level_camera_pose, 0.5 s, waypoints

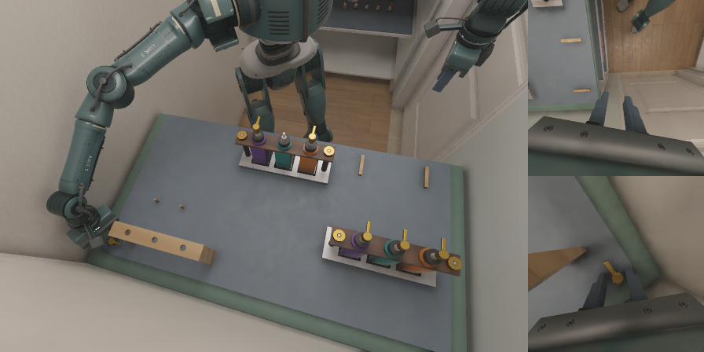R -532 755 131, -4 97 -25, -58 -23 -78, 33. L 393 538 471, 0 100 0, 51 0 86, 27. Base. Camera 783, -8 91 40, 100 9 0
R367689283496597475442477422033 L598635368500600500551500586027 B500500500

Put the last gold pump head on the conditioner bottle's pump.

R367689283496597475442477422010
